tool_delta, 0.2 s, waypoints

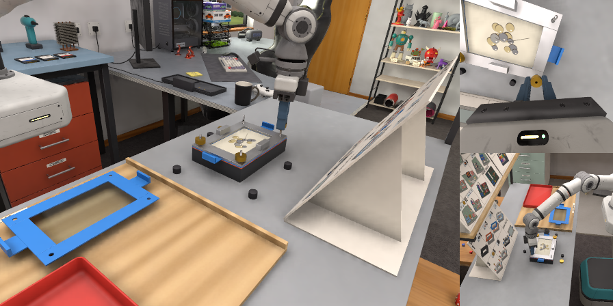R 145 288 709, 0 100 0, 29 0 96, 22. Base. Camera 369, 3 47 88, 100 -6 0

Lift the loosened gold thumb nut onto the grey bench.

R477487484500500584491 B500500500
